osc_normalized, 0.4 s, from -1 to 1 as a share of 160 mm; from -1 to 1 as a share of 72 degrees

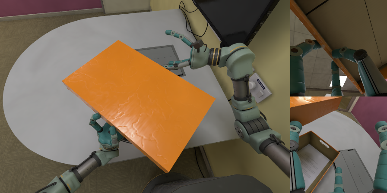R 647 10 359, 48 84 -25, 86 -51 -8, 142, tips 0 -82 147, 71 41 147, -71 41 147. L 424 242 353, 16 -24 96, 63 -72 -29, 43, tips 0 -7 136, 30 -27 146, -30 -28 146. Camera 241 175 761, 50 -10 -86, -18 -98 0

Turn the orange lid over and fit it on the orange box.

[0.001, -0.002, -0.002, 0.000, 0.000, 0.000, -1.00, 0.000, 0.006, 0.001, 0.000, 0.000, 0.000, 0.000, 0.000, 0.000, -0.001, -0.002, 0.000, -0.001, 0.002, 0.001, 0.62, 0.000, 0.000, 0.000, 0.000, 0.000, 0.000, 0.000, 0.000, 0.000]
